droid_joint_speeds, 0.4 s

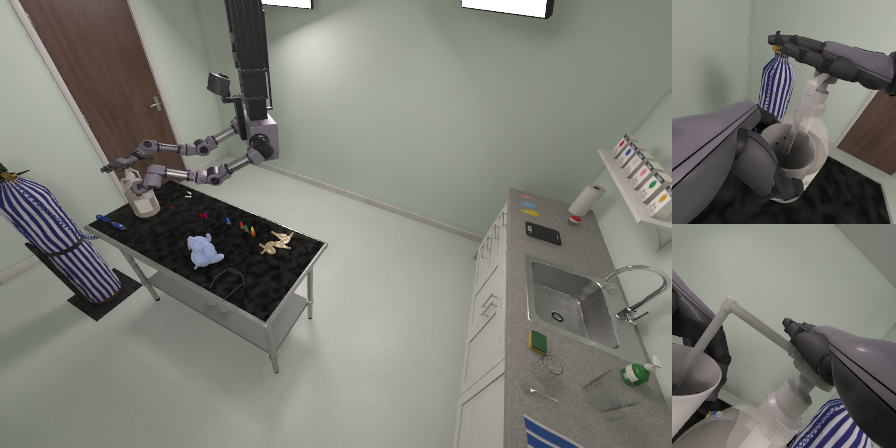R joints 64 -9 46 34 -48 -37, 831 -59 1193, 46 33 -82, 68 47 57, 29, tips 56 104 74, 30 143 97, 5 153 102, -20 145 97, -44 120 88. L joints 58 -10 53 36 -70 15, 740 1 1138, -12 -73 -67, -99 16 0, 61, tips 15 -10 124, 24 -85 125, 5 -86 125, -14 -82 121, -35 -81 109. Torso joints 546. Base. Camera 408 1743 2150, -39 -64 -67, -88 47 6

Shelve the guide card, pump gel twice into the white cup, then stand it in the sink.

[0.11, 0.00, 0.01, -0.06, -0.09, 0.11, 0.68, 0.000, 0.000, 0.000, 0.000, 0.000, 0.000, 0.000, 0.000, 0.000, 0.000, 0.000, 0.000, 0.000, 0.000, 0.000, 0.02, 0.00, -0.04, 0.01, 0.02, -0.01, 0.52, 0.000, 0.000, 0.000, 0.000, 0.000, 0.000, 0.000, 0.000, 0.000, 0.000, 0.000, 0.000, 0.000, 0.000, 0.000, 0.001, 0.000, 0.000, 0.000]
